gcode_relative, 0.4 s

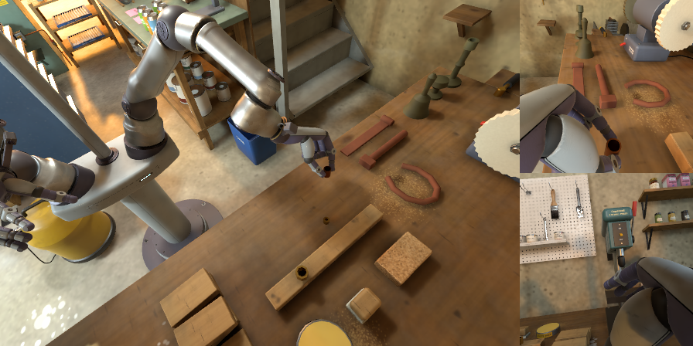R 424 -68 219, 66 56 -50, 74 -40 54, 106, tips 16 -12 136, 28 115 137, 6 116 138, -18 116 134. L 641 493 71, 63 -3 -78, 8 -99 11, 0, tips 16 -35 136, 24 -65 138, 5 -32 86, -11 -28 75. Camera 888 171 611, -53 27 -80, 60 79 -12

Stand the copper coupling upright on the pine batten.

T2 G91 G1 X62.8 Y-60.5 Z9.9 A0.1 B-0.1 C-3.2 S0.0
T2 M100 (middle) 0.0 0.8 -4.4
T2 M100 (ring) 0.0 -0.4 -3.2
